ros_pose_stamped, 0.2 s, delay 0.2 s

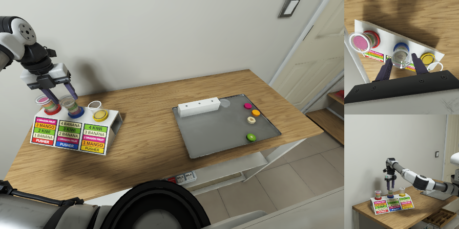R 720 267 162, 1 0 -100, 16 -99 0, 53. Base. Head -15 49. Camera 245 -20 506, 63 -17 -75, -26 -97 0
pose: {position: {x: 0.7202, y: 0.2670, z: 0.1620}, orientation: {x: -0.997, y: -0.080, z: -0.003, w: 0.002}}
gripper: {position: 0.0530}
base: {forward: 0.0000, left: 0.0000, turn_left: 0.000}
head: {pan: -0.265, tilt: 0.853}

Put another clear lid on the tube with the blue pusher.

pose: {position: {x: 0.7204, y: 0.2679, z: 0.1561}, orientation: {x: -0.997, y: -0.080, z: -0.004, w: 0.002}}
gripper: {position: 0.0481}
